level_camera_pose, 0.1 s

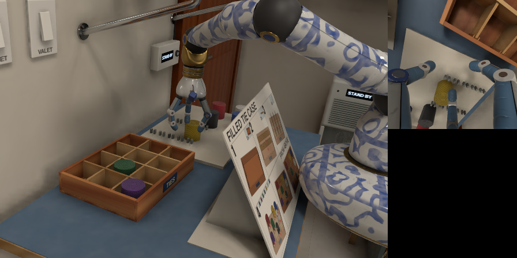R 23 414 1022, 0 100 -1, -88 0 47, 68, tips 0 -42 146, 36 21 147, -36 21 147. Base. Camera 1337, 4 39 92, 100 -10 0
R506603506500600499412500547068t500500500i500500500m500500500 B500500500

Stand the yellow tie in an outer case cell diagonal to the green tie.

R508603519500600500414500551069t500499500
